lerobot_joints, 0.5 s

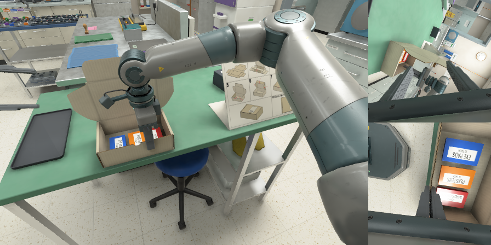R joints 105 21 -103 107 -78 80 -9, 545 -43 53, -1 -1 -100, 100 3 -1, 3. L joints 94 54 -93 72 -13 69 39, 700 249 224, 7 -97 -24, 56 -16 81, 87. Torso joints 604. Base. Camera 136 -25 488, 72 -24 -65, -31 -95 0
{"right_j1.pos": 105.0, "right_j2.pos": 21.5, "right_j3.pos": -102.6, "right_j4.pos": 106.6, "right_j5.pos": -78.0, "right_j6.pos": 80.0, "right_j7.pos": -9.3, "right_grip.pos": 2, "left_j1.pos": 93.8, "left_j2.pos": 54.2, "left_j3.pos": -93.0, "left_j4.pos": 71.8, "left_j5.pos": -13.5, "left_j6.pos": 69.1, "left_j7.pos": 39.3, "left_grip.pos": 68, "t1.pos": 604.1, "forward.pos": 0.0, "left.pos": 0.0, "turn_left.pos": 0.0}

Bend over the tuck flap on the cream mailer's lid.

{"right_j1.pos": 104.4, "right_j2.pos": 17.8, "right_j3.pos": -103.1, "right_j4.pos": 99.6, "right_j5.pos": -77.9, "right_j6.pos": 79.3, "right_j7.pos": -12.9, "right_grip.pos": 0, "left_j1.pos": 96.7, "left_j2.pos": 52.8, "left_j3.pos": -98.1, "left_j4.pos": 78.4, "left_j5.pos": -9.1, "left_j6.pos": 54.0, "left_j7.pos": 49.8, "left_grip.pos": 66, "t1.pos": 604.2, "forward.pos": 0.0, "left.pos": -0.1, "turn_left.pos": 0.0}
